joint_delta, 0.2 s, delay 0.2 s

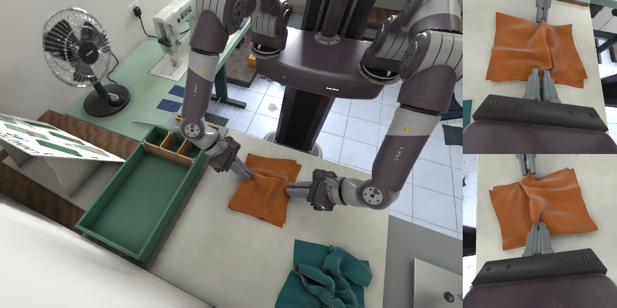R joints 8 45 23 80 -125 -54 -140, 504 -99 35, 0 67 -74, 100 -1 0, 2. L joints 3 39 45 60 -123 -60 -138, 500 50 33, -5 -73 -68, -100 7 0, 10. Torso joints 695. Base. Camera 814 15 657, -49 -25 -84, -39 92 -4

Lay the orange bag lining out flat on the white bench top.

R502467465498460456567501 L502468463505470461559496 B500500500
